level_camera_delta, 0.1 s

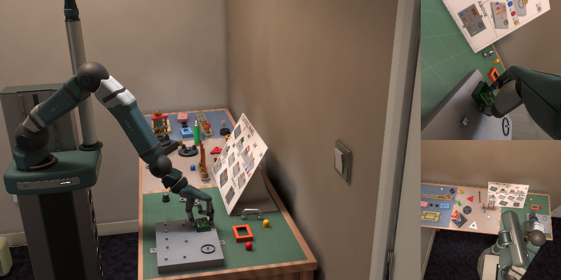R -60 821 1341, 9 94 -33, 99 -4 14, 21, tips 14 21 124, 15 70 126, 6 45 63. Base. Camera 867, -1 36 93, 100 4 0

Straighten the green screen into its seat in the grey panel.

R501502500500500500485t502516497i502483496 B500500500
